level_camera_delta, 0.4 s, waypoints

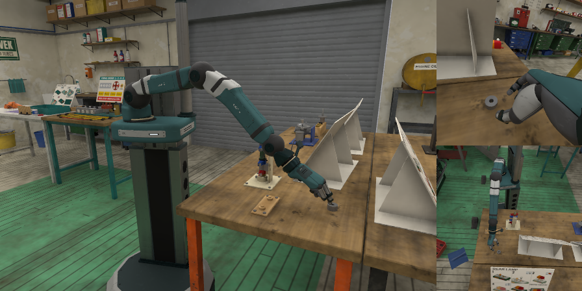R 335 420 873, 48 85 22, 41 0 -91, 27, tips 15 18 125, 15 76 126, 6 43 74. Base. Camera 471, -1 26 97, 100 2 0

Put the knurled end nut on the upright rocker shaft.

R537532510500496500500t500500500i500500500m500500499 B500500500
